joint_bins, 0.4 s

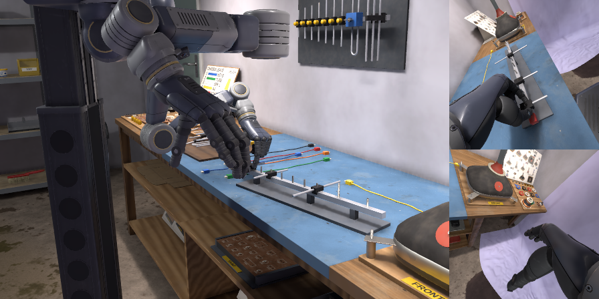R joints 5 88 87 124 -55 -104 -103, 291 -460 264, 0 0 -100, 94 -34 0, 96, tips 15 -12 123, 21 106 124, 4 106 125, -13 107 122, -28 104 102. L joints 57 -3 -24 108 42 -105 -66, 335 213 70, -11 -17 -98, -67 74 -6, 5, tips 15 -32 124, 15 -61 126, 7 -44 66, -10 -41 59, -22 -41 54. Torso joints 582. Base. Camera 379 -1115 452, -9 97 -24, 100 8 -4

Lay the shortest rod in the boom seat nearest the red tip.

128 128 128 128 128 128 128 255 128 128 128 128 128 128 128 128 128 128 128 128 128 128 128 128 127 129 125 127 130 125 0 128 128 128 128 129 128 128 128 128 128 128 128 128 128 128 128 128 128 128
